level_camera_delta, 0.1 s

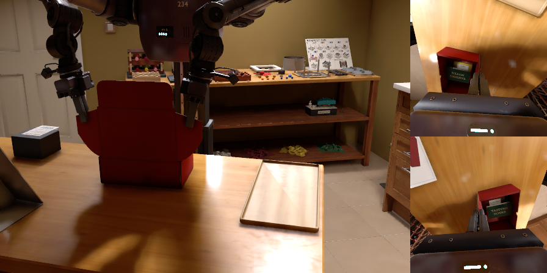R -345 330 1193, 23 97 -4, 32 -4 95, 2. L -43 329 1136, -23 97 5, -5 3 -100, 2. Base. Camera 1445, 0 31 95, 100 0 0

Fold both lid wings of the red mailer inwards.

R511501521498544506498 L497501523495455495499 B500500500
